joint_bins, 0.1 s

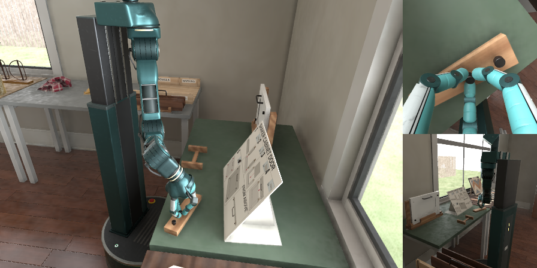R joints 57 27 80 39 -97 110, 392 -347 38, 0 0 -100, -93 -38 0, 10, tips 0 -12 153, 11 6 152, -13 8 153. Torso joints 656. Base. Camera 688 -969 712, -30 83 -47, 94 35 2

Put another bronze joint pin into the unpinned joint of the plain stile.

128 128 128 128 128 128 0 128 128 128 128 128 128 128 128 128 128 128 128 128
